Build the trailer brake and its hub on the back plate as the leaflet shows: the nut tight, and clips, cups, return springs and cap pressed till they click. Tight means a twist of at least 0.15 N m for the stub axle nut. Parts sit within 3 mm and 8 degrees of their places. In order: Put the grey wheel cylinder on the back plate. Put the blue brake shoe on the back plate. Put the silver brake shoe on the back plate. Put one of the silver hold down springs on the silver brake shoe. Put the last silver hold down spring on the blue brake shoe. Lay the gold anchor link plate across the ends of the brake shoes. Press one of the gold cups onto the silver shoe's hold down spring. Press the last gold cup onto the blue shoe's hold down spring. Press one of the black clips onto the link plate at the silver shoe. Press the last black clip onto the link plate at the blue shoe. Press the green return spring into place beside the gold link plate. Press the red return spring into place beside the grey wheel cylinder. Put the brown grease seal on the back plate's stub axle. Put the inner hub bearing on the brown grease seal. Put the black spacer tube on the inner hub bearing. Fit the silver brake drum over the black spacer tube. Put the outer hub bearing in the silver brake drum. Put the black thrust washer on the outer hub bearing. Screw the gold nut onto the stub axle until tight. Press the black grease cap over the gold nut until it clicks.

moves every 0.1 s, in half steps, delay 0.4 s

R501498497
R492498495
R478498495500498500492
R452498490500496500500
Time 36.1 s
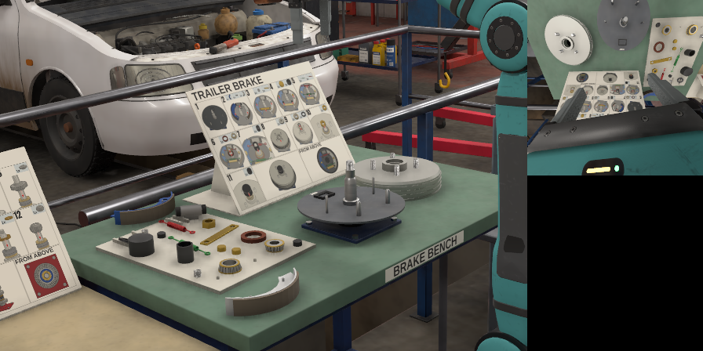C517 R524568708500600500448500415110

R423498486499492498489
R395498481498490497500
R376498478498486497488
R362498475498484497500
R358498473498480496487
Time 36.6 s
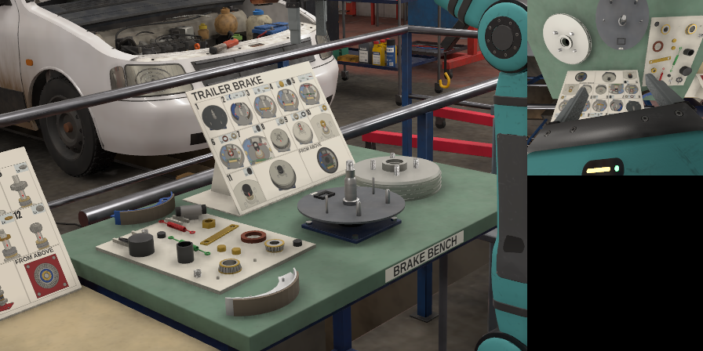C517 R520568708500600500449500414093

R356498473497480495500
R356498474497478495488
R354498473498476495500
R355498474498476494489
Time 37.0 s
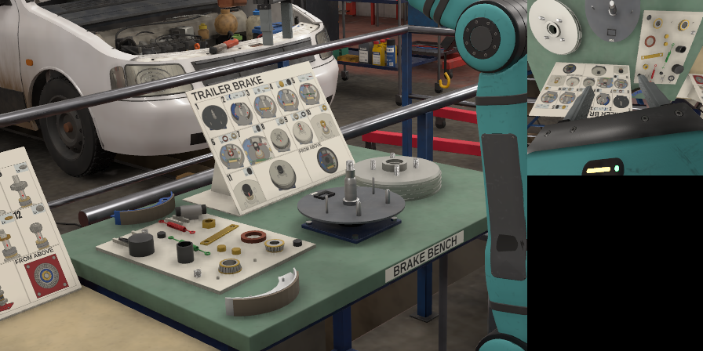C517 R501568705503600499455500410069

R355500473497474493500
R358504474498474494492
R382532477496474493500
R424572485496474493497
